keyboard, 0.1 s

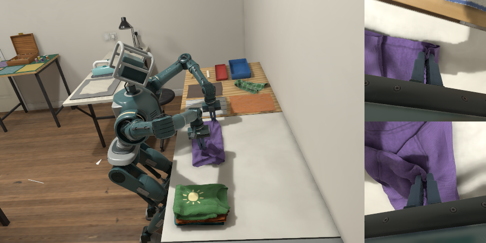R -22 907 1226, 8 100 0, -100 8 6, 8. L 66 924 1517, 6 100 -1, 100 -6 -5, 5. Base. Camera 950, -7 51 86, 99 14 0

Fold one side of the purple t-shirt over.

R> a2 f1 z10 L> a1 j1 z11
